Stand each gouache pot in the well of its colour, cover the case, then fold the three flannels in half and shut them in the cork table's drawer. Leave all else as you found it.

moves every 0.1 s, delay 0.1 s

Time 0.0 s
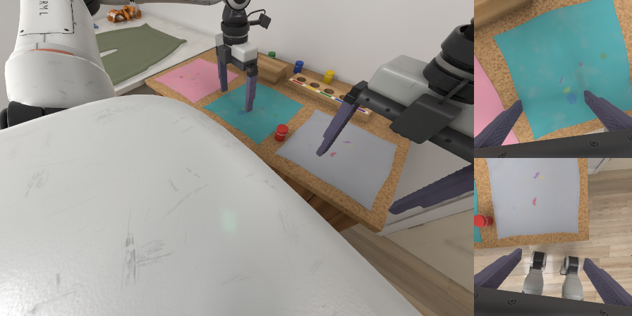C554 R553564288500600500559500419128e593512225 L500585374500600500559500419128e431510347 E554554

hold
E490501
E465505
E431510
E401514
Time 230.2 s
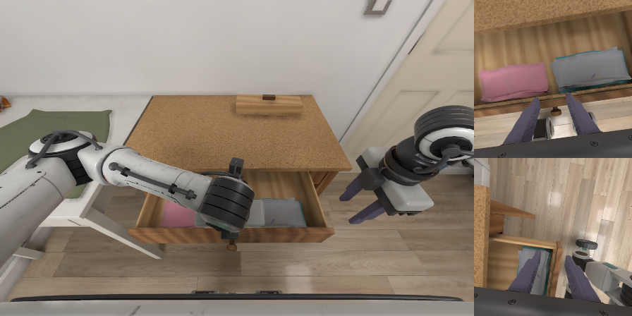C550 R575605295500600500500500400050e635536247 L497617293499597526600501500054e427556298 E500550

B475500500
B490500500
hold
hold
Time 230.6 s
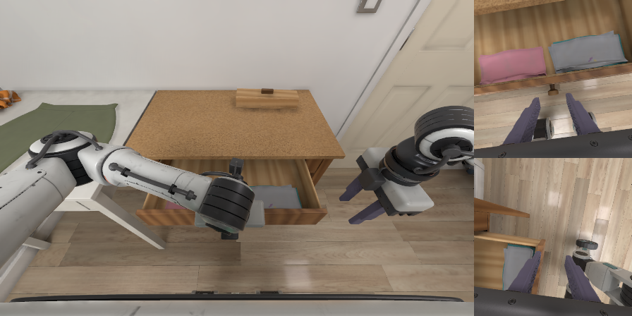C550 R575605295500600500500500400050e635536250 L497617293499597526600501500054e427556300 E500550

hold
hold
hold
hold
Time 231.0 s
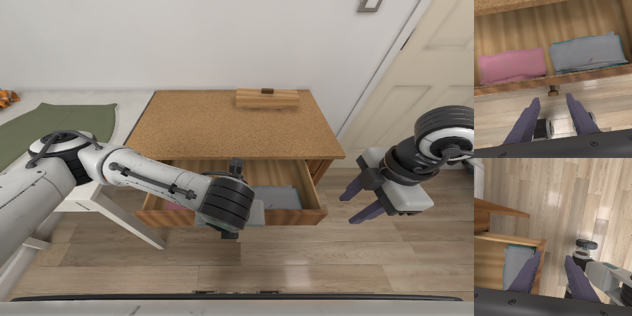C550 R575606295500600500500500400050e635536250 L497617293499597526600501500054e427556300 E500550

L500503499
L500506499
L499511498
L498516497
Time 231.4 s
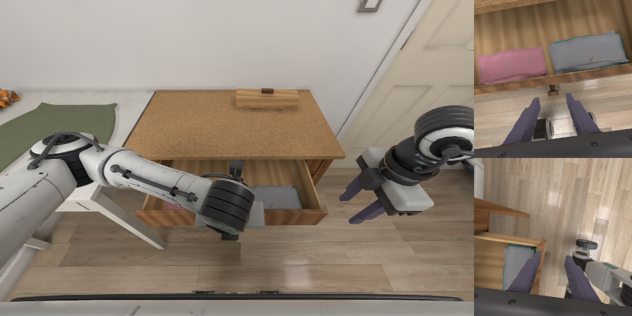C550 R575606295500600500500500400050e635536250 L497620292499597526600501500054e427558299 E500550

L498522498500500499500
L499526499
L499528500
L500528501
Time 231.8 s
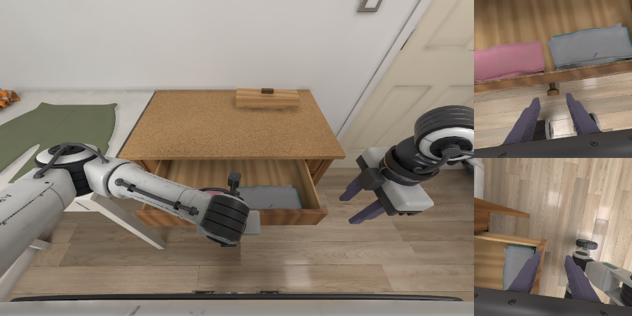C550 R575606295500600500500500400050e635536250 L497631292500597526600500500054e425563297 E500550

L500527503e499509496
L500526506e499507496
L500522507e499507496
L500518506500499500497e499506497
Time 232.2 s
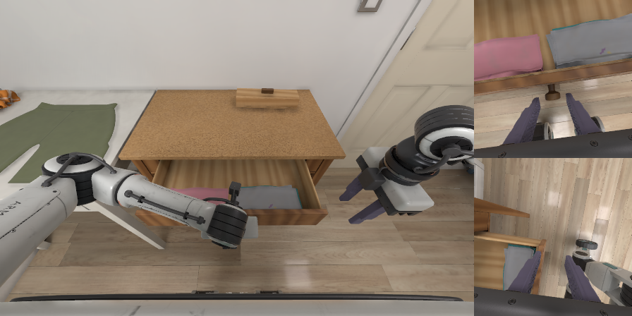C550 R575606295500600500500500400050e635536250 L497642294500597526600500500054e424567295 E500550

L500512505
L500507503
hold
hold
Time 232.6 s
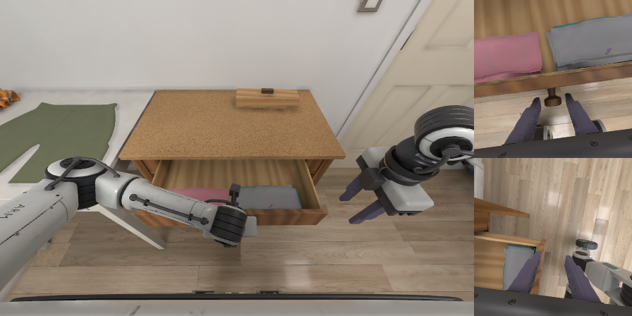C550 R575606295500600500500500400050e635536250 L497646295500597526600500501051e424568294 E500550

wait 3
L500500500500500500460
L500500500500500500460
L500500500500500500460
hold
L500500500500500500466
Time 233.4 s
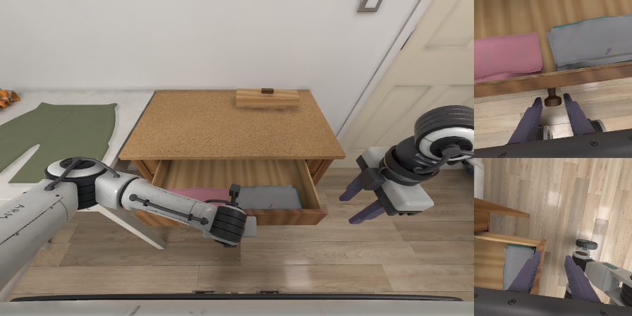C550 R575606295500600500500500400050e635536250 L497645295500597526600500500033e424568294 E500550

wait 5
L500500502
L500500504
L500500509
L500500516
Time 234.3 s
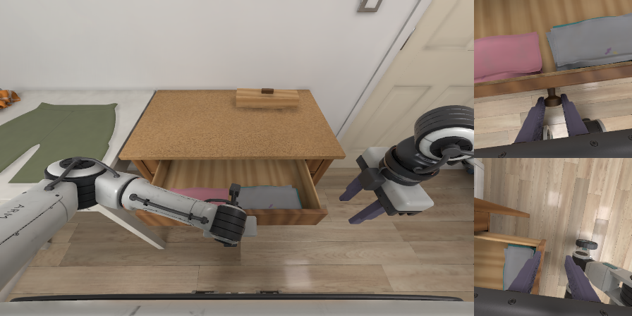C550 R575605295500600500500500400050e635536250 L497646296500597524600500500033e424568295 E500550

L499500526
L499500534
L500500536503500500500
L500500536
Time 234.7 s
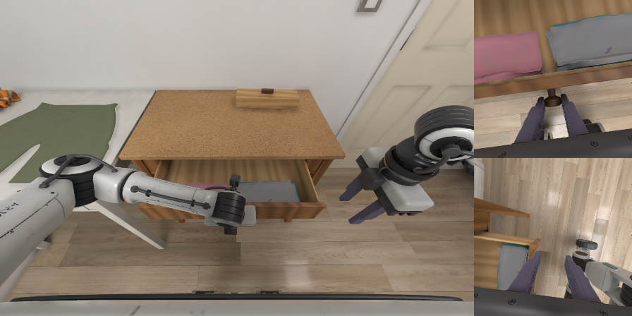C550 R575605295500600500500500400050e635536250 L497646304500597523600500500033e423566295 E500550

L500500536
L500500536
L500500534
L500500533
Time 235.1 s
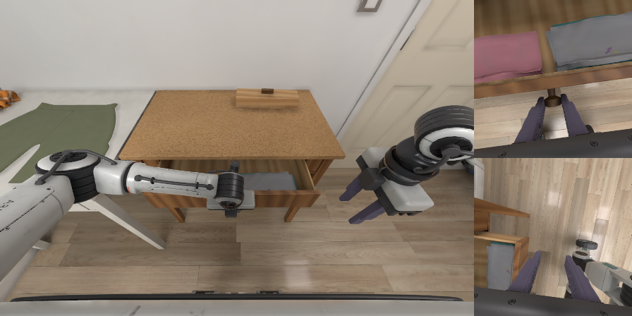C550 R575605295500600500500500400050e635536250 L497646315500597523600500500033e423565296 E500550

L500500533
L500500532
L500500532
L500500531
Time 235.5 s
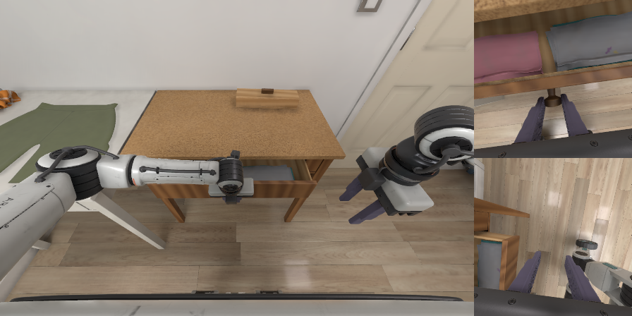C550 R575605295500600500500500400050e635536250 L497646325500597523600500500033e425564297 E500550

L500500529
L500500528
L500500528
L500500527
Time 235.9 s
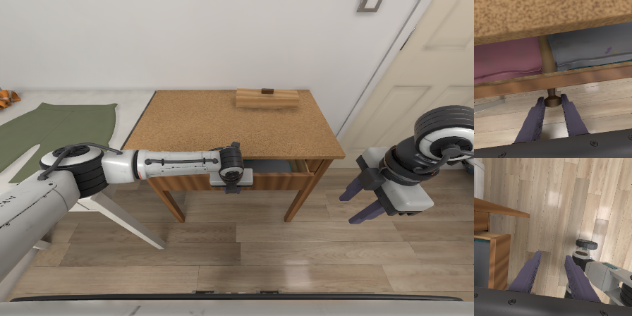C550 R575605295500600500500500400050e635536250 L497646334500597523600500500033e427563298 E500550

L500500526
L500500525
L500500524
L500500523
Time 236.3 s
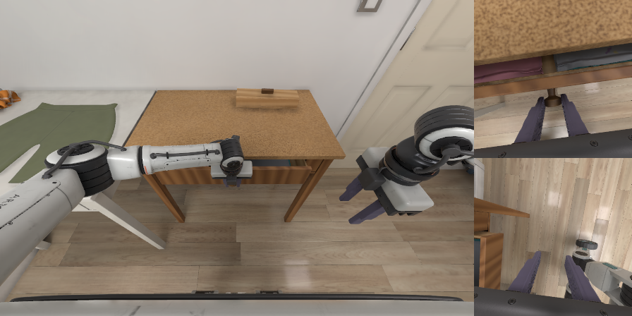C550 R575605295500600500500500400050e635536250 L497646341500597523600500500033e429563298 E500550

L500500522
L500500521
L500500520
L500500519
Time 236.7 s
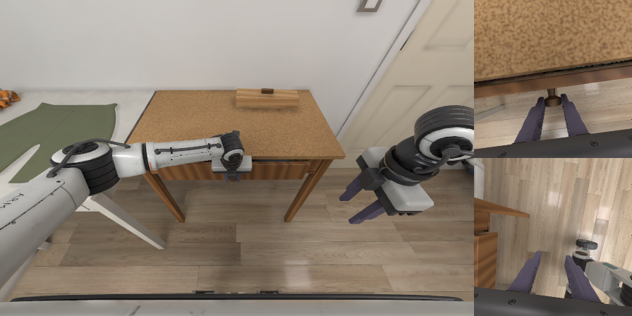C550 R575605295500600500500500400050e635536250 L497646346500597524600500500033e431562299 E500550

L500500518
L500500518
L500500518
L500500517
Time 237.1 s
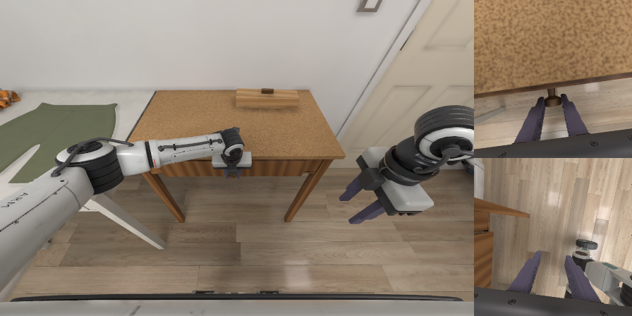C550 R575605295500600500500500400050e635536250 L497646350500597524600500500033e433562299 E500550

L500500516
L500500516
L500500516
L500500515
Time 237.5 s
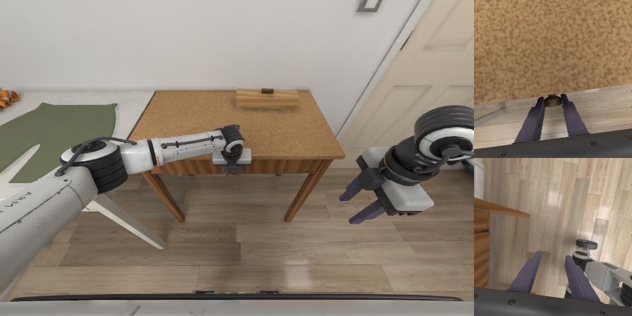C550 R575605295500600500500500400050e635536250 L497646354500597524600500500033e435562299 E500550

L500500514
L500500513
L500500512
hold
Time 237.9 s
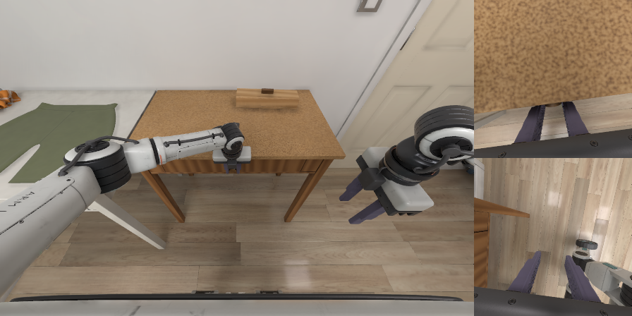C550 R575605295500600500500500400050e635536250 L497646356500597524600500500033e437562299 E500550

hold
L500499508
L500499507
hold
hold
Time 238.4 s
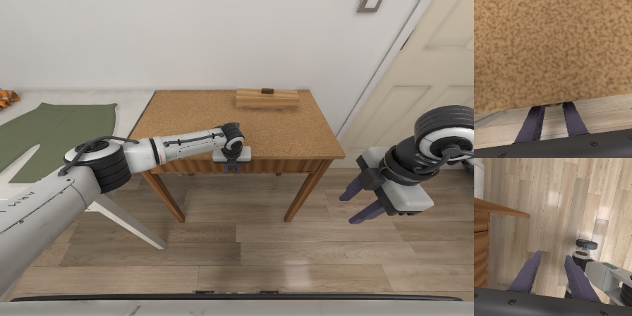C550 R575605295500600500500500400050e635536250 L497645356500597524600500500033e436562299 E500550

L500500500500500500500
hold
hold
hold
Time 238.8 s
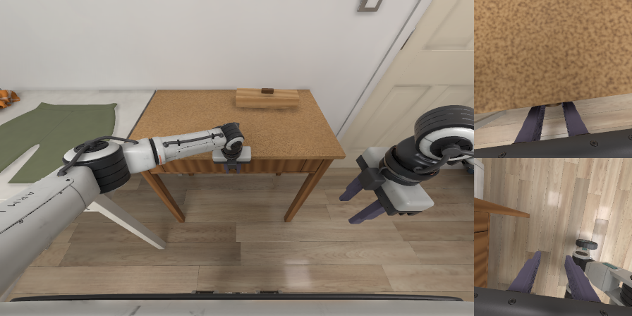C550 R575605295500600500500500400050e635536250 L497645355500597524600500500033e436562299 E500550

L500500501500500500532
hold
hold
hold
hold
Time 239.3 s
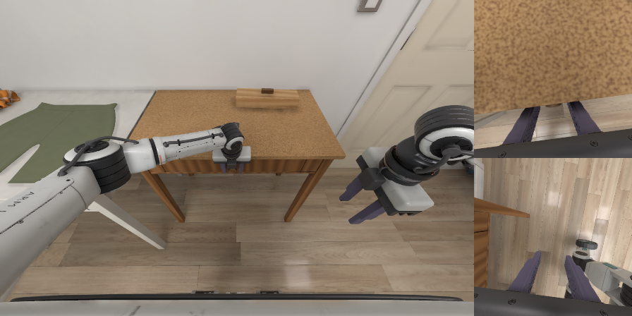C550 R575605295500600500500500400050e635536250 L497645356500597524600500500065e436562299 E500550

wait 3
L500497502501500500500
R500500500500500500504 L500493503502500500506
L500488498
R500500500500500500510 L500483492501500500513
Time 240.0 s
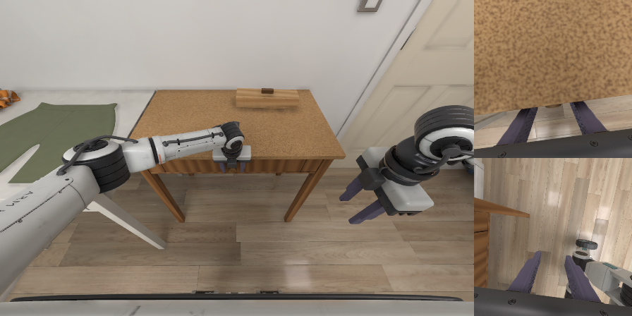C550 R575606295500600500500500400050e635536250 L497643356500597526600500500065e435561299 E500550

L500478487
R500500500500500500510 L500475484500500500507
L500475482
R500500500500500500508 L498477482499500500508e488488502
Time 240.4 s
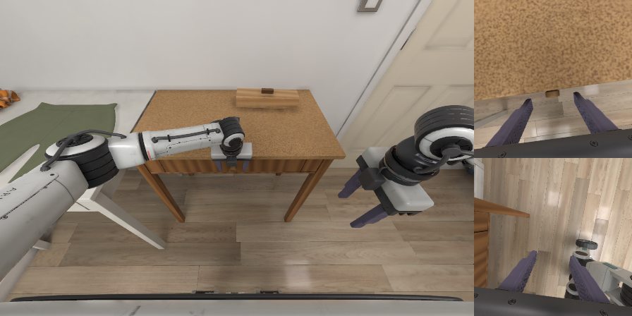C550 R575606295500600500500500400068e635536250 L497633350500596527600500500085e429557300 E500550

L495478482
R500500500500500500508 L492478481498500500507
L488479480
R500500500500500500510 L485480480499500500508
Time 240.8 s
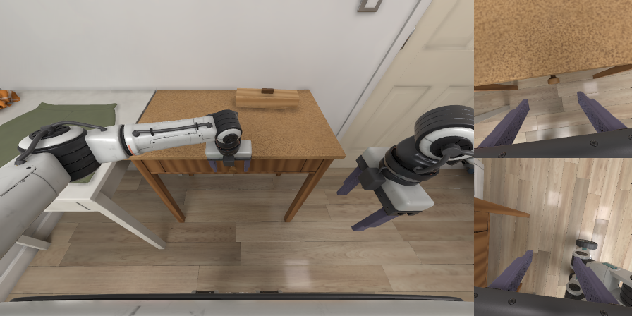C550 R575605295500600500500500400084e635536250 L494623342500597525600500500100e422553300 E500550

L482480480498500500500
R500500500500500500512 L479481481498500500507
L476483480498500500500
R500500500500500500511 L474484479498500500507
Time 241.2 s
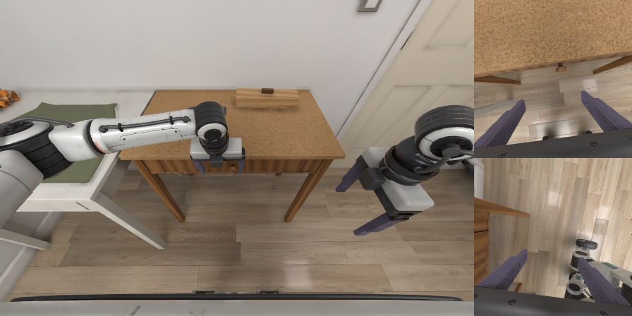C550 R575605295500600500500500400106e635536250 L486615333501597524600499500115e411549297 E500550

L473484480498500500500e473489489
R500500500500500500508 L471486481497499501504e473489488
L474490483e475493487
R500500500500500500503 L479493486498500500500e480495488
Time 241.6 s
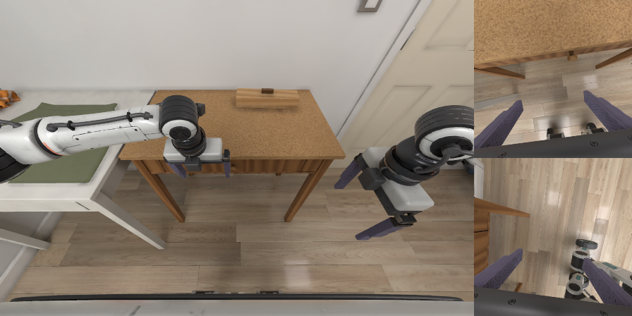C550 R575605295500600500500500400125e635536250 L473608324500598521600499501126e399545291 E500550

L486495491
L491497495
L496499498
L499500499
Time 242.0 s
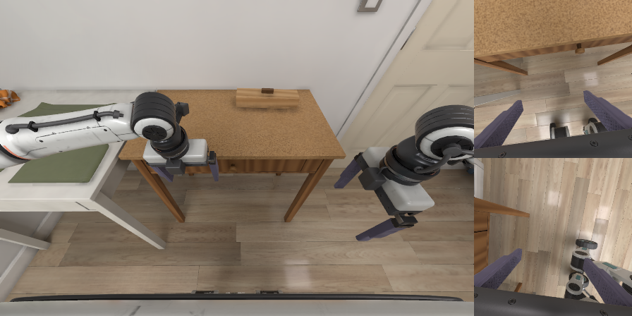C550 R575605295499600500500500400128e635536249 L468606321501598520600499500126e394544289 E500550

hold
hold
hold
hold
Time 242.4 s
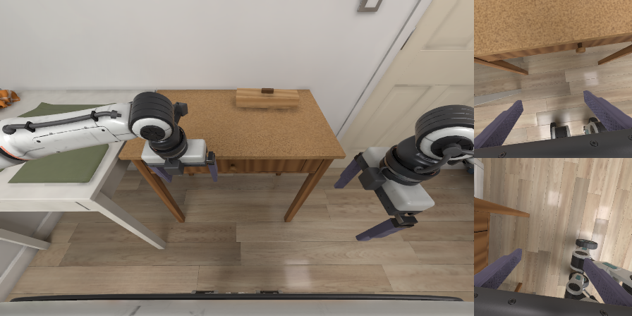C550 R575605295500600500500500400128e635536249 L468606321500598520600499501126e394544289 E500550

hold
hold
hold
hold
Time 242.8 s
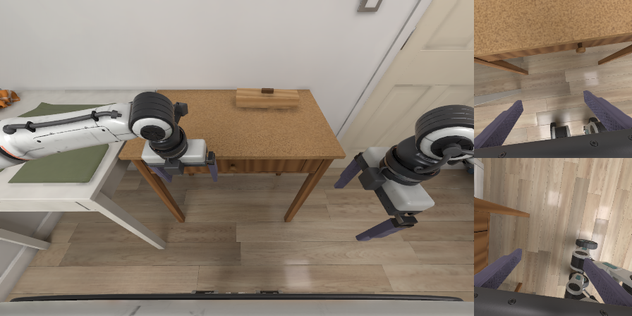C550 R575605295500600500500500400128e635536249 L468606321500598520600499501126e395544289 E500550

done
